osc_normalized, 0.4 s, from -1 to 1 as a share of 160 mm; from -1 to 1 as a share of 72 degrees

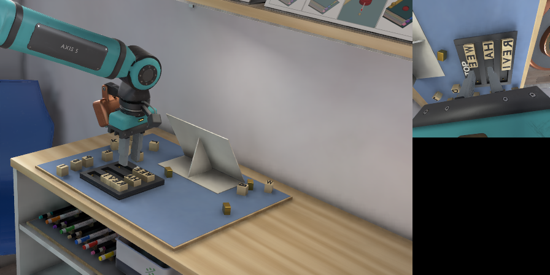R 604 -71 848, 1 9 -100, -100 -6 -2, 29. Camera -393 -1173 1490, 70 61 -36, 68 -73 7

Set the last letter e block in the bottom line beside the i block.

[0.407, 0.489, 0.001, -0.122, -0.026, 0.233, 0.48]
